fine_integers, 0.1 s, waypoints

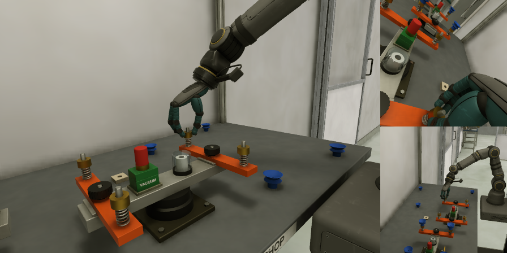R 449 203 116, 0 0 -100, 48 88 0, 16, tips 13 23 104, 18 51 106, 3 52 105. Base. Camera 58 506 247, 76 -61 -23, -63 -77 -6
44915,20271,11614,7725,30445,1,1580,1328,2330,10420,1781,5130,10576,285,5208,10533,0,0,0

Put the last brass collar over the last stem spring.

44989,20240,12633,7800,30398,-60,2048,1333,2072,10426,1779,5432,10577,286,5511,10533,1,-77,-1
